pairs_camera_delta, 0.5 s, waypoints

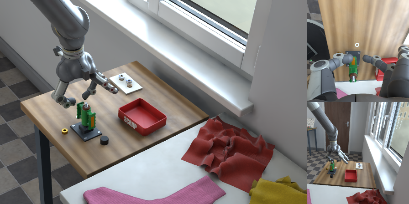R -229 -5 1519, -1 76 65, 78 -41 48, 25, tips 0 -25 158, 30 116 164, 0 23 160, -30 113 167. Base. Camera 1007, 8 -79 -60

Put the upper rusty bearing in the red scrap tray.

position x=+31 y=-6 z=-69 rotation rx=-3.3 ry=-2.5 rz=+2.8 grip=+1 thumb thumb_x=+0 thumb_y=-1 thumb_z=+0 index index_x=+0 index_y=+8 index_z=-6 middle middle_x=+0 middle_y=+0 middle_z=+0 ring ring_x=+0 ring_y=+12 ring_z=-10 | base forward=+0 left=+0 turn_left=+0.0
